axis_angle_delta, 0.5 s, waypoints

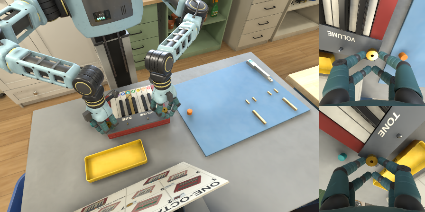R 511 -203 68, 5 -10 -99, 89 46 0, 23, tips 18 -20 131, 19 20 131, -19 7 128, -19 -8 127. L 559 31 69, 15 2 -99, -9 100 0, 25, tips 18 21 131, 19 -20 131, -19 -8 127, -19 8 127. Base. Camera 922 -153 630, -57 24 -79, 45 89 -5

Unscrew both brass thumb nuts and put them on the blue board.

right position: -2.1 0.4 0.2; rotation: 0.00 0.00 -1.00 74.3; gripper: 3.0; thumb: 0.0 -0.2 0.0; index: 0.0 0.3 0.0; middle: 0.0 1.3 0.3; ring: 0.0 -1.2 0.3
left position: -1.1 -1.7 0.2; rotation: 0.00 0.00 -1.00 74.4; gripper: 2.8; thumb: 0.0 0.2 0.0; index: 0.0 -0.2 0.0; middle: 0.0 -1.2 0.3; ring: 0.0 1.3 0.3
base: 0.0 0.0 0.0
